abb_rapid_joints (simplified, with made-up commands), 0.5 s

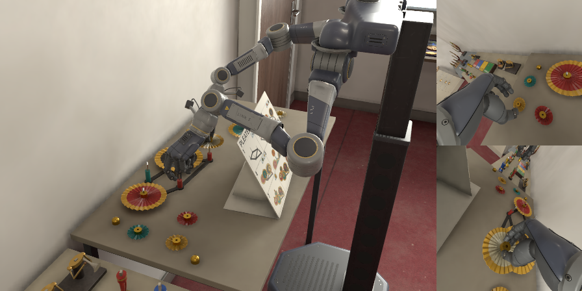R joints 5 74 -105 53 115 -40 -50, 527 91 908, 0 0 -100, 12 99 0, 16, tips 16 31 124, 24 63 125, 6 61 125, -10 43 56, -22 42 51. L joints 85 58 -84 101 25 -86 67, 443 481 1004, 0 0 -100, -54 -84 -1, 34, tips 15 -22 125, 24 -71 125, 7 -71 125, -10 -40 66, -21 -39 60. Torso joints 684. Base. Camera -91 1439 1735, 34 -79 -50, -92 -40 0
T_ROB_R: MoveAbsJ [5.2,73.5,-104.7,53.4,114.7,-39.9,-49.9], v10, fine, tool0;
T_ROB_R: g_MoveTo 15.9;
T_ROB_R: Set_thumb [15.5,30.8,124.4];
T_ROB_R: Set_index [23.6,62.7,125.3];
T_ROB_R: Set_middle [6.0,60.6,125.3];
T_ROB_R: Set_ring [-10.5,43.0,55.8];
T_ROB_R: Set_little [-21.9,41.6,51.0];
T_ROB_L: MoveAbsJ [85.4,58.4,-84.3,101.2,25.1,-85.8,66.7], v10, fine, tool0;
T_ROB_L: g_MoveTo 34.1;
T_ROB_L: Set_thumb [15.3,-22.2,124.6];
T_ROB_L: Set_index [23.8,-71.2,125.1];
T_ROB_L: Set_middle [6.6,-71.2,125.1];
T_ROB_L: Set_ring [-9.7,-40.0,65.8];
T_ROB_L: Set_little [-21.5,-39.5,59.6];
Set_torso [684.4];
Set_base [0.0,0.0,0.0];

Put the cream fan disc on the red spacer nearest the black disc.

T_ROB_R: MoveAbsJ [5.2,72.4,-104.6,53.1,114.1,-38.8,-50.6], v20, fine, tool0;
T_ROB_R: g_MoveTo 0.8;
T_ROB_R: Set_thumb [16.5,44.8,120.4];
T_ROB_R: Set_index [21.8,51.8,121.6];
T_ROB_R: Set_middle [5.9,56.7,123.9];
T_ROB_R: Set_ring [-10.7,43.3,55.6];
T_ROB_R: Set_little [-21.5,41.5,51.0];
T_ROB_L: g_MoveTo 34.0;
T_ROB_L: Set_thumb [15.1,-22.1,124.6];
T_ROB_L: Set_index [23.7,-71.3,125.1];
T_ROB_L: Set_middle [6.5,-71.3,125.1];
T_ROB_L: Set_ring [-9.7,-39.8,66.2];
T_ROB_L: Set_little [-21.3,-39.5,59.7];
